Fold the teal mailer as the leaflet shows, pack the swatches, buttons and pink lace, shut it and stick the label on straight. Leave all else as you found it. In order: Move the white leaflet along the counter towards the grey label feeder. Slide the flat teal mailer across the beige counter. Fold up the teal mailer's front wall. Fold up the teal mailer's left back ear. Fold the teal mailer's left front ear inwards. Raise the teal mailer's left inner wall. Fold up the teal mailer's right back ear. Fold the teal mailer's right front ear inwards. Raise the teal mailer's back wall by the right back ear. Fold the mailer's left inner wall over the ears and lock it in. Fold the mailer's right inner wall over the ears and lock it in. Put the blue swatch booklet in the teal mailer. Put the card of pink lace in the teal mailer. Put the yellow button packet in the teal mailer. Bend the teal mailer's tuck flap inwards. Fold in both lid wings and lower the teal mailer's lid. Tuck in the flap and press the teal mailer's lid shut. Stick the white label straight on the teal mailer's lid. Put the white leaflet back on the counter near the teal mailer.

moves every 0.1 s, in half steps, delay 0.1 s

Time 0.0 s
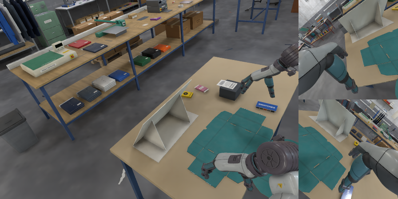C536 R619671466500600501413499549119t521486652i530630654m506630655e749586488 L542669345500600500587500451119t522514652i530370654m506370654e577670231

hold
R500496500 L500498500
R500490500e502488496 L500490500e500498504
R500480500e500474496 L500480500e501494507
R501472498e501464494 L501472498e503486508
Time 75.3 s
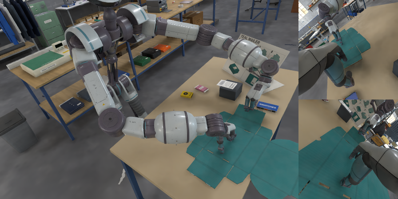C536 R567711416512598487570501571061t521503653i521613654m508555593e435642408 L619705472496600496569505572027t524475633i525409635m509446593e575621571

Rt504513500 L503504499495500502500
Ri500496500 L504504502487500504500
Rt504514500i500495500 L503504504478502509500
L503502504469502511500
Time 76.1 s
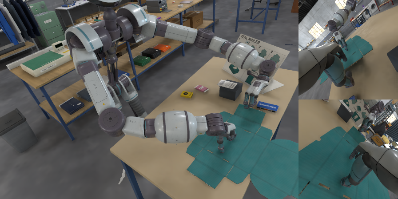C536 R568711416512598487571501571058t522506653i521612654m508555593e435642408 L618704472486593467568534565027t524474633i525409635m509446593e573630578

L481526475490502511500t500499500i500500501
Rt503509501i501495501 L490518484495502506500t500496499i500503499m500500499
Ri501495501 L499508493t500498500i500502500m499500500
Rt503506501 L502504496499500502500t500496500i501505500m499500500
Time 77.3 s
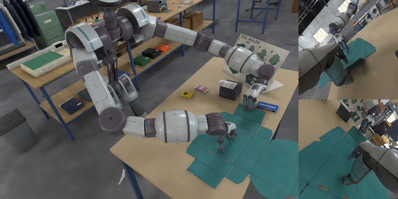C536 R568711416512598487571501570052t522509654i521609655m508555593e435642408 L613706468483591463568538563013t524466633i526421635m508446593e571633576

Rt501495500i501499500 L499496493507498495500t501495497i501505497m500501496
Rt501494500 L497500492508498493500t501489496i502509495
Rt501494500i501500500 L500498491509498491500t501492497i501507497m500500496
Rt501493500i501501500 L499500493510498489500t501493498i501505498m500500496
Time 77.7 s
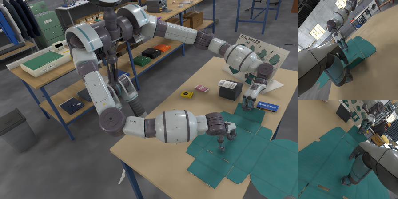C536 R568711416512598487571501570053t522509654i521609655m508555593e435642408 L613705467489594468569531566000t525458630i528429631m509446589e572630578

Rt501492499 L496500491511498492500t500499500i500500501m500500496
Rt501491499i501502499 L493496487508500493500t500498500i500501500m500500496
Ri501503499 L495496488505500496500t500498499m500500496
Rt500490499 Lt500491498i501509498m500500496
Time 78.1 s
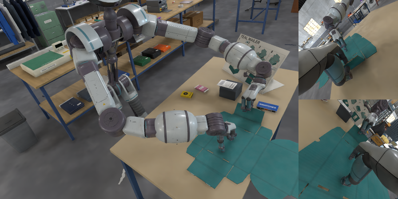C536 R568711416512598487571501570054t522508653i521609654m508555593e436642408 L611703465494596474570523568000t525456630i528430631m509446584e574627579

Rt500489499 Lt500491498m500500496
Ri500503500 Lt500492498i501508498m500499497
Rt501492500i500503501 Lt501490497i502509497
Lm500498499
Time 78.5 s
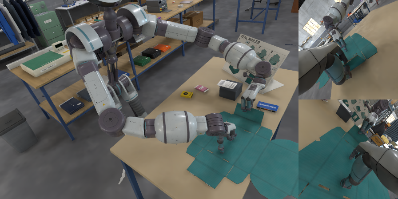C536 R568711416512598487571500570061t521502652i521611654m508555593e435643408 L611703465494596474570523568000t525453630i528433632m509445580e573627580

Rt502497501 Lt501490496i502510496m500499499
R497528496502500501500t502498500i501502500 Lt501489495i501511494
Rt502500501 Li501512494
Rt502501500 L503504499503500499500
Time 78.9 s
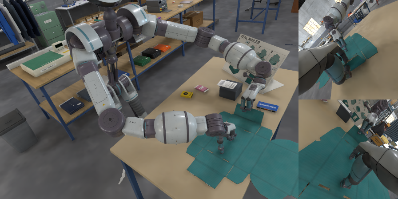C536 R568711416512598488571500570063t521499653i521611655m508555593e435643408 L611703465494596474569523568000t525452632i529433634m509444579e573627579

Rt502502500 L504504497
Rt502503500
hold
Rt503504501
Rt503505501i502501500
hold
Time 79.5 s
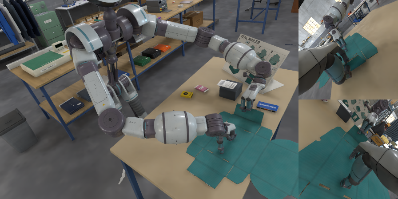C536 R568711416512598488571500570063t521500653i521612655m508555593e435643408 L611703465494596474569522569000t526452632i530433635m509444579e574627579

Rt503506501
Rt503507501i501500500
hold
Rt503508501i501499500
hold
Rt503509500
Rt503510500i501498500
R500528500i501497501
Rt503511501
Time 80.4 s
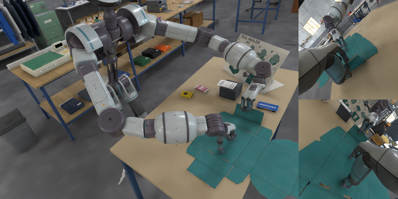C536 R567711416512598487571500570063t521501653i522614654m508555593e435642408 L611703465494596474569522569000t526452632i530433635m509444579e574627579

Ri501496501
Rt503512501i501496501
Ri501495501
Rt503513502
Rt504514502i501495501
R489528503i501494500 L495504502t501489495i500513492
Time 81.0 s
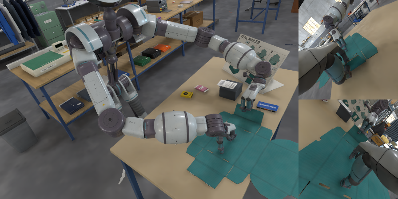C536 R567711416512598487571500570062t521501653i522613655m508555593e435642408 L611703465494596474569522569000t526452632i530433635m509444579e574627579

R470528507t504515501 L479506505
R454526510503498499500 L469506509
R447524511i501494501 L463502506500500500500e501494532
R445522510t510507500i501494501 L461498505
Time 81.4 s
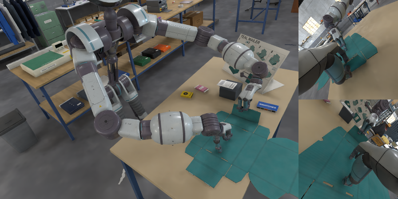C536 R560711417513598487570501571051t516512653i521612654m508555593e427643405 L606704467495597474569522569000t526453632i530434635m509444579e574627586

R445522510504498502500t511503500 L463500506
R447522511t512500501 L463504506499500502500
R447522511t512497501i502496501 L463504506
R447522511t511495501e449504490 L462504508502500501500
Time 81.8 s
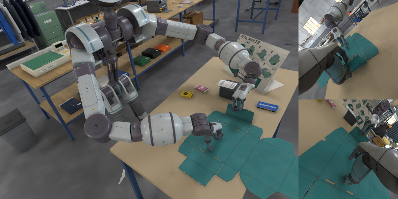C536 R551711419513598487569501572048t519514653i521609655m508555593e419644403 L598704468495596474568522570000t526453632i530434635m509444579e573627591

R445522510504498500500t511494500 L465502507
R444522509t511492500i502499500 L463502506500500500500
R445522510t510491500 L465504507t502489495
R448522509504498502500t509491500i501501500 L467502508e498492521
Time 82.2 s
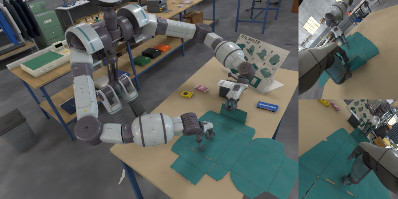C536 R540711422513598487569500573051t522510653i522609655m508555593e407643399 L589704470495597474568522570000t525452632i530434635m509444579e573626598

R451522508t508491500 L468502506499500502500e500492518
R452522507t507491500i500501500 L470502507
R452522507 L469506509502500501500
R452522507t506493499i501500500 L470502505
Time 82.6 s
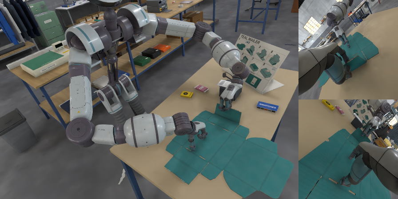C536 R532711423513598487568501573058t524504653i521611655m508555593e400643398 L583704472495596474567523571000t526452632i530434635m509444579e572625601

R452522507504498500500t505494499 L470502505500500500500
R461522507 L477502506
Rt505494500
hold
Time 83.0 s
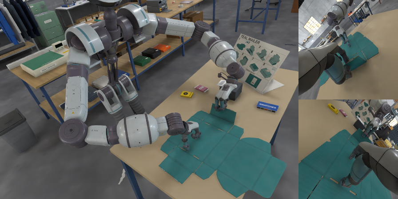C536 R524711425513598488567500574058t522504653i521612655m508555593e392642398 L577704473495596474567523571000t526453633i530434635m509444579e572625605

hold
Lt503488494
Rt505495500
R493508496
R493482496
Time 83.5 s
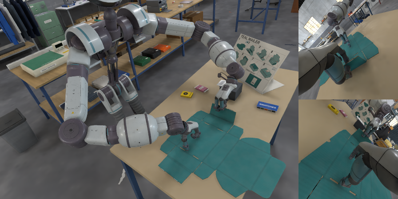C536 R524711425513598488567500574059t523504653i521611655m508555593e392642398 L577704473495596474567523571000t526453633i530434635m509444579e572625605

R495446497t504495500e491474486
R498412499t497501500i499500500e494460481
R493410510503508495500t495505500i499499500e480466485
R486428522506518488500t495504500i499497500e454482492
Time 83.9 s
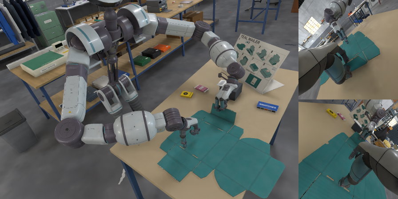C536 R523700425513598489567500574063t526500653i522611655m508555593e391637395 L577703472495596474567523571000t526452632i530434635m509444579e572625605

R479452532511530479500t498511501i501489501m500500498 L496494498501498498500
R473476540515540472500t499503500i500498500m500500501 L495478497501496498500
R468488544516542470500t500504500i500498500m500500501 L495466497500494500500
R470492545515540472500t499502499i499500498 L495466497500494500500
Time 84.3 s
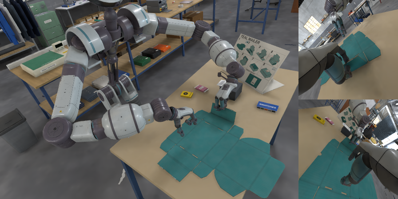C536 R520688431525596491581484557050t522509654i522604655m508555592e377636395 L577701472496597474566522572000t526452632i531435635m509444579e572624606

R474494543514538473500t500503500i500497497e425536536 L496468498500496500500e506478505
R476496542512536472500t500503499i500496494e433538538 L497466496500498500500
R476494542512536472500t500505495i500497495e439552549 L496462494500498500500
R474496541511536474500t500505493i501496493e442568565 L492462494502498501500
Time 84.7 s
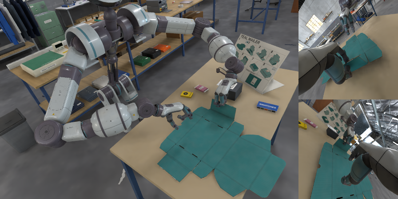C536 R515685440542590491588463530047t522511653i522602652m508555593e361644403 L576693472497596474563522574000t526452632i531435635m509444579e573619608

R474492541511536474500t500504493i501497494e447578576 L493454492
R476494542512536472500t500502495i501498495e453582588 L490452493
R475496544512540472500t501504491i501497493e458586600 L488450492500500500500t504489495i500512491
R474492545511542470500t501505497i500498500m500500499e463586607 L489442487
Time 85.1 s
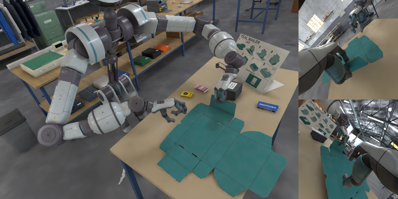C536 R510683450557581485582442499038t522517645i523597643m508555593e348663423 L574682470497597474563522575000t526452632i530435635m509444579e575613608

R476510542510538471500t500501498i500500499m500499500e468584614 L487446486
R484544532508530480500t501502495i501498496e469578621 L489454487
R490570520504520488500t501504498i501495498m500500499e473560610 L492464489i501511492
R496584507t501511498i501490498m500500496e480538582 L496486495
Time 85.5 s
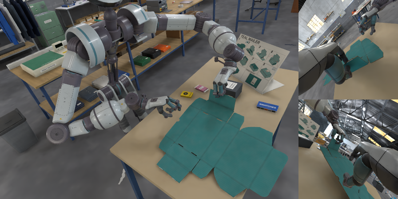C536 R506685457565572477569431477033t523521640i523595640m508554593e342675441 L572671467497597474563522575000t526453633i529434635m509444579e576610607

R502580501t500501497i500500498m500501500e488524554 Li500512492
R504562497t500501499i500499498m501500500e495516536 Li495514489
R502540496t500503499i500497498m500500497e499510520
R501518498t501497498i500503499m500500501e501504507 Li501511492
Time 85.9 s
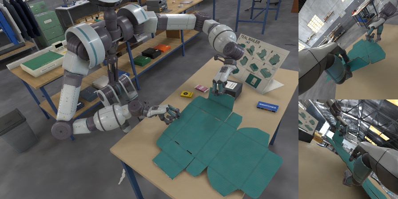C536 R506702458566571475566430474026t523526637i524590637m509554591e339682455 L571669467497597474563522575000t526453633i529435634m509444579e576610607

Re499500502
Ri499506500
Rt500498500 L500502500i499512491
hold
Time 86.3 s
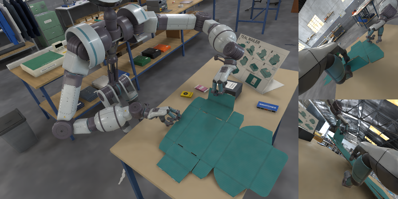C536 R506703458566571475566430474030t524523634i524593636m509554592e339682455 L571669467497597474562522575000t528452633i532435634m509444579e576609607

R500500500501500498500
L499496502i501511493
L497494501
hold
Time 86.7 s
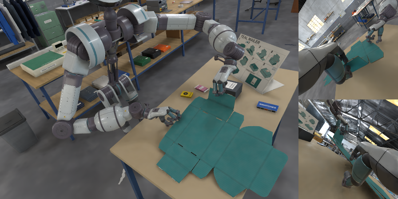C536 R506703458566571475566429474031t524523635i524594636m509555593e339682456 L571669467496597474563522575000t526453633i528434634m509444579e576609607

hold
hold
hold
hold
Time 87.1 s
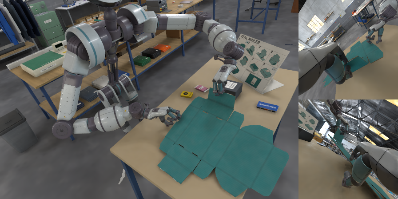C536 R506703458566571475566429474031t524523635i524594636m509555593e339682456 L571669467496597474563522575000t526453633i528434634m509444579e576609607

hold
hold
Ri500499500
hold
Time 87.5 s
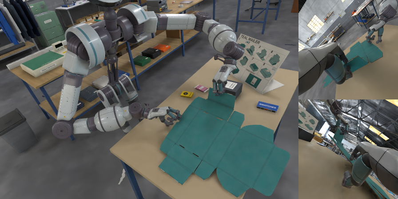C536 R506703458566571475566429474031t524523635i524594636m509555593e339682456 L571669467497597474563522575000t527453633i528434634m509444579e576609607

hold
hold
hold
hold
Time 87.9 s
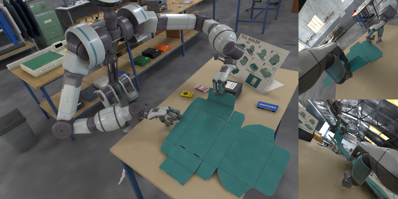C536 R506703458566571475566429474030t524523635i524593636m509555593e339682456 L571669467497597474563522575000t527453633i528434634m509444579e576609607

hold
R513496489
R526492475e528500472
R531494471
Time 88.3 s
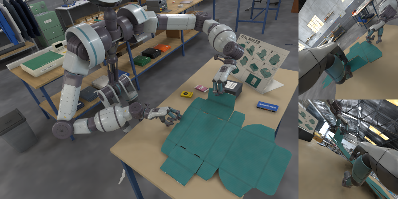C536 R507703457566571475566429474030t524523635i524593636m509555593e340682455 L571669467497597474563522575000t527453633i528434634m509444579e576609607

R529498470
R528500472
R527500473
R526498475
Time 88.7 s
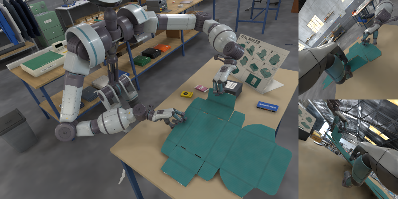C536 R513702450566571475566429474030t524523635i524593636m509555593e346683449 L571669467497597474563522575000t527453633i528434634m509444579e576609607

R524500476
Re514496485
R502500496
hold
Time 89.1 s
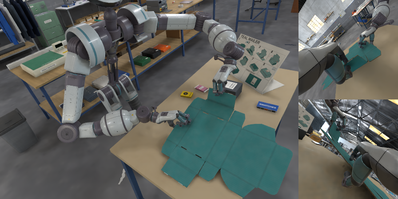C536 R518702446566571475566429474030t524523635i524593636m509555593e351683446 L571669467496597474563522575000t527453633i528434634m509444579e576609607

R500500500
hold
hold
hold
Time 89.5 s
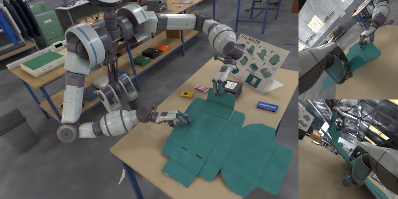C536 R518702446566571475566429474030t524523635i524593636m509555593e351683446 L571669467497597474563522575000t527453633i528434634m509444579e576609607

hold
Lt502488493
L501504503
L505522507
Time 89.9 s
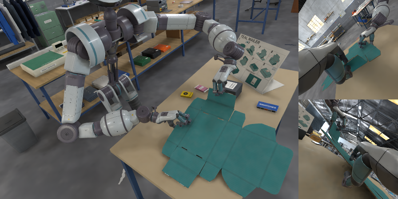C536 R518702446566571475566429474030t524523635i524593636m509555593e351683446 L571669467497597474563522575000t527453633i528434634m509444579e576609607

L511542510
L513554514
L514558516
R495504493502500505500 L515558514e494518504
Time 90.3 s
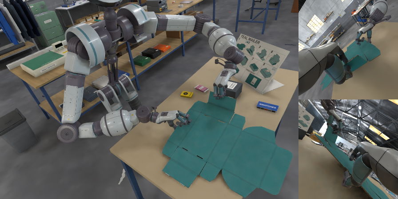C536 R518702446566571475566429474030t524523635i524593636m509555593e351683446 L573678469496597474563522575000t527453633i528434634m509444579e575613608

R489508487503500508500 L513558514e495516502
R487508486503500508500 L511560513e495520502
R486510488504500509500 L510562512t501491495i502508495e493524501
R489508487504500509500 L511548510t500497499i500503499e494518499
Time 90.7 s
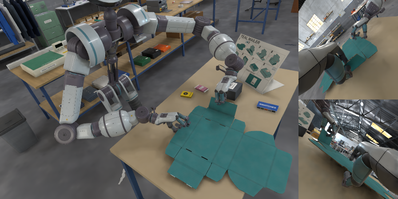C536 R515704443562575476569433473030t524523635i524593636m509555593e350680442 L576692472496597474563522575000t527453633i528434634m509444579e573617609

R489506487504500509500 L509534509t500501500i499500500
R486510488503500511500 L504524506i500499500
R487510486502500510500t499500500 L501510503t500499500i500500499
R487508486503500508500 L502502501t500499499
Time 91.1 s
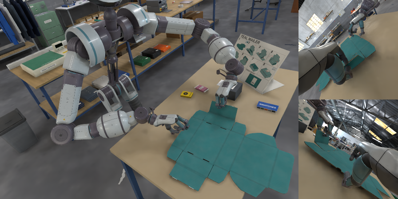C536 R512706440557579478574439471031t524523635i524593636m509555593e349675436 L578698474496597474563522575000t527455634i528433634m509444579e572621609

R487510486504500509500 L502504501t500501499i500499500
R489508487504500509500 L502504501t500505500i500495500m500500501
R490508488503500508500 L504502502t499502499i499495500m500501504
R493506492t501500500 L503502504t499505499i499494500m500501505
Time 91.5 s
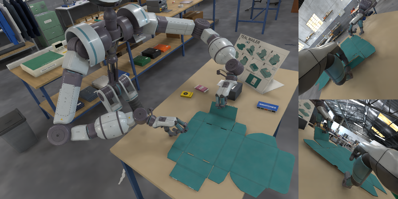C536 R510708438552583480577445469030t523523635i524593636m509555593e349671431 L578699474497597474563522575000t527458633i528430634m509444579e572621609

L504498505t498502500i499497501m500501506
L509480509t498504500i499495501m500500507
L513460514t499502501i500497501m500500507
L513446514501500498500t499505500i499494500m500500506
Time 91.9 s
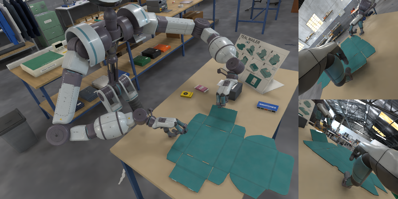C536 R509709437551584480578446469031t524523635i524593636m509555593e348670430 L580696476497597474563522575006t525461633i526424635m509446587e572621610

L508446502504502497500t500502500i500498500m500500503e510468503
L483466464513504493500t499504500i499496500m500500502e517472462
L454492427519506489500e523484420
L439504404521506486500t499506501i499494500m500500501e524488393
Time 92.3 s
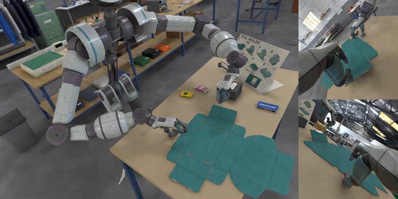C536 R509708437551584480578446469031t524523635i524593636m509555593e348670430 L578688472500598480565515575012t524465633i526420635m509446592e574615608

L439510404521506486500t500502500i500498500e518488386
L445508415517506489500t500504500i499496500e510490393
L450512431512504490500i500498500e504496410
L459516449508502493500t500506500i499495500e499502432
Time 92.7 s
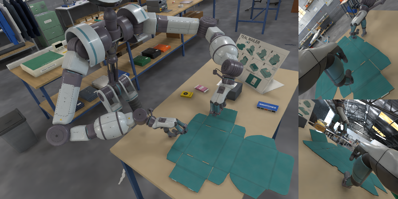C536 R509709437551584480578446469031t524523635i524593636m509555593e348670430 L566690453508599494569499573019t524470633i525415635m509446593e578613585

L468516461505502496500t500502500i500498500e498504452
L474518468t500504500i499496500
L472520472i500498500
L473520473t499505504i499495501
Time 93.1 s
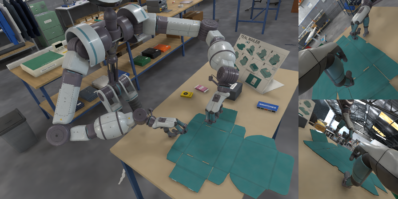C536 R509709437551584480578446469031t524523635i524593636m509555593e348670430 L559694445511599497569495572025t524474633i525411635m509446593e577614572

L473522473t500502502i500498500
L473522473t499504505i499496503
L473520473t498503503i499497503
L473522473t496506509i498494508e493506470
